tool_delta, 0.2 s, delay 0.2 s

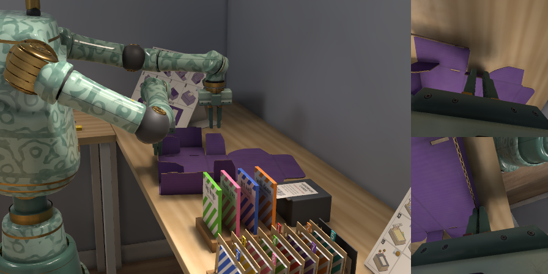R -147 587 1648, -1 98 22, -99 2 -10, 3. L 36 551 1819, 1 100 -1, 99 -1 10, 15. Base. Camera 647, 0 31 95, 100 -1 0

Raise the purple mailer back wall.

R503503510497501499497 L476502525500500500485
